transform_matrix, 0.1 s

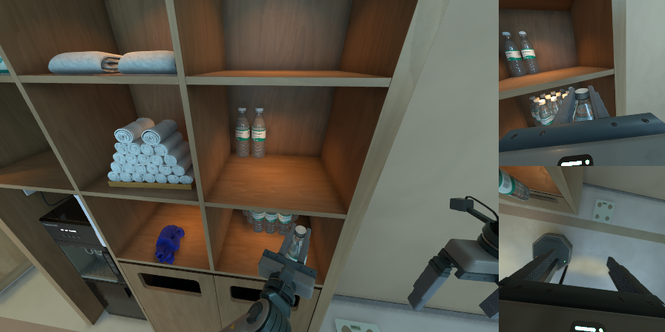R 383 -385 1204, 0 0 -100, 0 -100 0, 128. L 553 -105 1199, 93 -37 1, -37 -93 1, 32. Base. Head 6 29. Camera 145 6 1638, 87 9 -48, 10 -99 0
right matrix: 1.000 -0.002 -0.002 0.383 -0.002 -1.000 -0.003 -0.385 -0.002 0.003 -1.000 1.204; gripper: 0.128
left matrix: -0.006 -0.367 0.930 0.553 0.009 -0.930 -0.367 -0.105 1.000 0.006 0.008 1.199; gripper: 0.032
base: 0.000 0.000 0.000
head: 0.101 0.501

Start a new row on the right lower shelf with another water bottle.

left matrix: -0.006 -0.165 0.986 0.576 0.006 -0.986 -0.165 -0.073 1.000 0.005 0.007 1.142; gripper: 0.023
